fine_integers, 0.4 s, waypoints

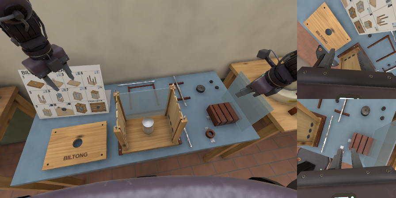R 444 -411 312, 30 18 -94, 50 -87 -1, 22. L 496 290 374, 0 0 -100, 82 -57 0, 59. Base. Head -4 54. Camera 127 -6 743, 58 -4 -81, -7 -100 0
44423,-41099,31239,-29013,-7685,-5189,2177,49559,29002,37369,27816,14572,12,5853,0,0,0,-683,9422

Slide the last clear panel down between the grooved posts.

48115,-54960,31120,-30715,-1662,-5451,2177,49600,28962,37365,27823,14578,12,5853,0,1,-2,-679,9425
